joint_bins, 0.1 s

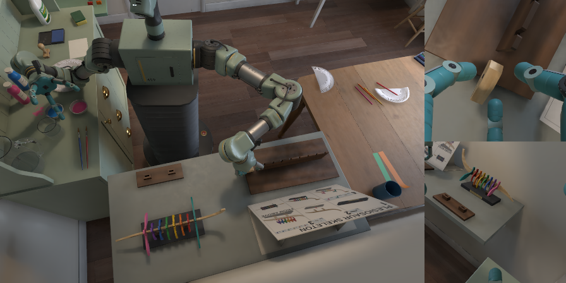R joints -19 40 79 136 -81 91 -127, 266 -361 260, 74 67 -7, 65 -74 -18, 142, tips 0 -82 147, 71 41 147, -71 41 147. L joints 105 49 -107 104 -142 132 74, 470 368 93, -7 42 -91, 36 86 37, 46, tips 0 31 147, 27 -15 147, -26 -15 147. Torso joints 375. Base. Camera 796 158 1017, -43 6 -90, 3 100 5

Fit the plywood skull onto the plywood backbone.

128 128 128 128 128 128 128 255 128 128 128 128 128 128 128 128 128 126 128 128 127 128 127 129 82 128 128 128 128 128 128 128 128 128 128 128 128 128
